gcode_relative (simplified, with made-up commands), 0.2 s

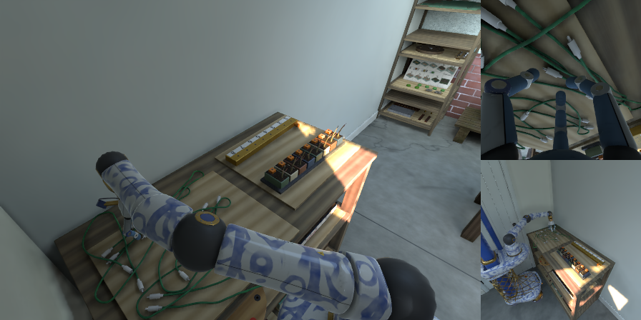R 664 175 896, 4 -10 -99, 33 -94 11, 38, tips 0 -47 147, 15 9 146, -15 8 146. Base. Camera 97 315 1537, 56 -54 -63, -71 -70 -3

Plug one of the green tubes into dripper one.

G91 G1 X3.8 Y-4.2 Z-6.3 A1.1 B0.3 C-0.5 S38.3
